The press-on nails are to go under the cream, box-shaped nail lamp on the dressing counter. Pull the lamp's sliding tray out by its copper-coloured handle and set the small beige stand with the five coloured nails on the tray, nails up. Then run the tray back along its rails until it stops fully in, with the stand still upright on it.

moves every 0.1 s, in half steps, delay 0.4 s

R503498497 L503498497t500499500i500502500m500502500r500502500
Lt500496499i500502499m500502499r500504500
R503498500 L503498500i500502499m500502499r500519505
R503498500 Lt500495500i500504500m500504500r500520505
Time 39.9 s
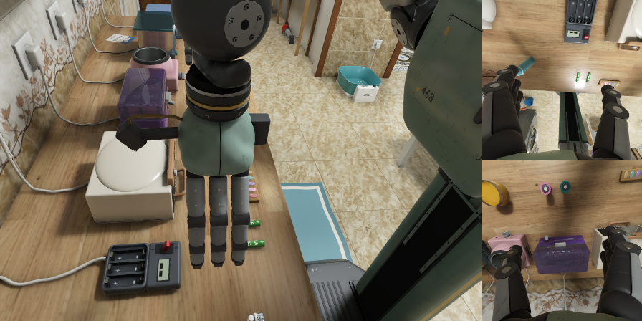C542 R479578438500600501514501401126t500425645i523574647m500574647r477574647e547494469 L498575316500600501486499599126t500576645i523426647m500426647r477426647e560490274

Lt500495500i500506500m500506500r500520503
Lr500520502
Lt500498500r500520501
Lr500520499
Lr500520498
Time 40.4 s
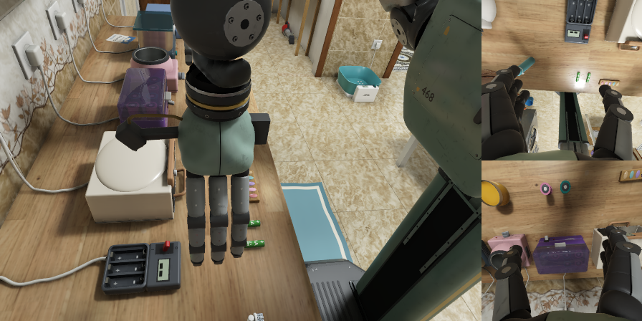C542 R479578438500600501514500401126t500425645i523574647m500574647r477574647e547494469 L498575316500600501486499599124t500571645i523430646m500430646r477441650e560490274

Lr500520497
Lr500519495
Lr500519494
Lr500518493
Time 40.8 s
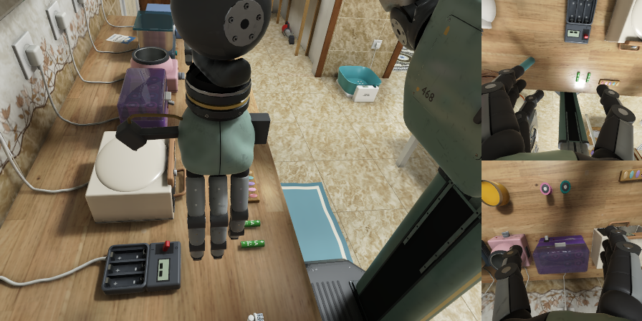C542 R479578438500600500514500401126t500425645i523574647m500574647r477574647e547494469 L498575316500600501486499599115t500568645i523435646m500435646r477465652e560490274

Lr500517492
Lr500517491
Lt500501500r500516490
L506498497r500513490
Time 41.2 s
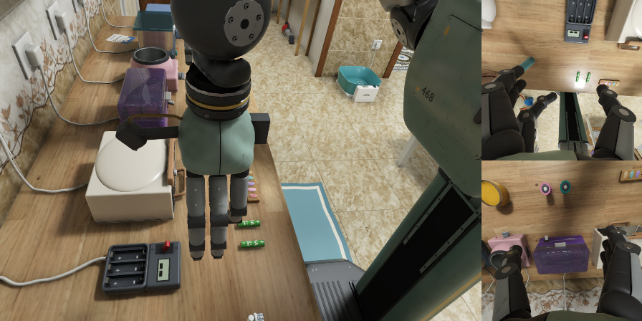C542 R479578438500600500514500401126t500425645i523574647m500574647r477574647e547494469 L498575316500600501486499599115t500568645i523435646m500435646r477489647e560490274

Lt500501500r500509491
Lt500501500r500506493
Lt500501500r500504493
Lr500503494
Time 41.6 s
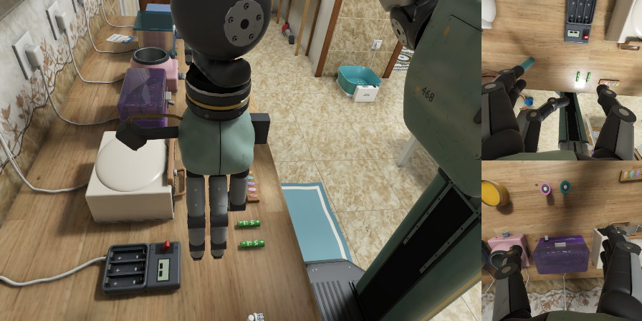C542 R479578438500600500514500401126t500425645i523574647m500574647r477574647e547494469 L498575316500600501486499599116t500568645i523435646m500435646r477512635e561490274

R502498496t500502500i500498500m500498500r500498500 L503500503501500501500r500502494
R494500484497496505500t500505500i500495500m500495500r500495500 L505504514503500506500r500502494
R483502469495492510500t500508500i500492500m500492500r500492500 L507508532502502511500r500501494
R474506453492488512500t500510500i500490500m500490500r500490500 L509514549503502516500r500501494
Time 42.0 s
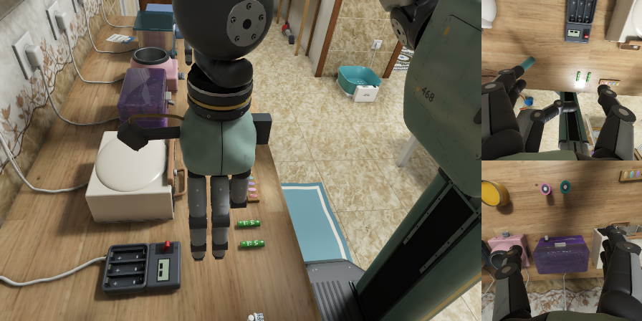C542 R479578438500600501514500401126t500425645i523574647m500574647r477574647e547494469 L498575316500600501486499599117t500569645i523435646m500435646r477520625e561490274

R468508440489486515500t500510500i500490500m500490500r500490500 L508518566506502519500r500501494
R463510434489486518500t500508499i500490499m500490499r500490499 L508524578507504520500r500501494
R461510436489486518500t500506499i500490499m500490499r500490499 L509526588506504519500r500501494
R462510437491486516500t500506500i500489500m500489500r500489500 L509528591506502519500r500500494
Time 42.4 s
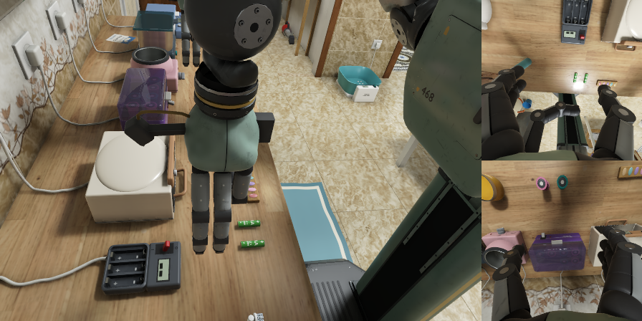C542 R477579435497600499517499402121t500430645i523568647m500568647r477568647e546494469 L498576320495600502487498599117t500570645i523435646m500435646r477522618e561491273

R462510437489484515500t500507500i500489500m500489500r500489500 L509530594507502520500r500500494e472508541
R462512437488484516500t500508500i500494500m500494500r500494500 L509530591507504520500r500500494
R464512438489486518500t500509500i500495500m500495500r500495500 L508530590507504520500r500499494
R464514438489486518500t500509500 L508532590507504520500r500499494
